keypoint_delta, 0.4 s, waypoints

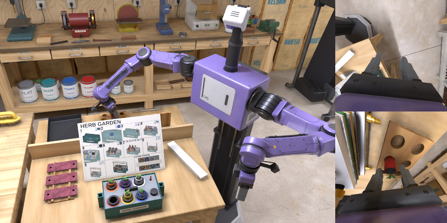R -296 1088 1458, 27 93 26, -69 0 72, 48. L 308 838 677, 0 100 0, -27 0 -96, 54. Base. Camera 1152, 2 59 81, 100 -4 0

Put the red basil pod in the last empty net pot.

R500500501481500518519500479 L500500500499500500501500500 B500500500
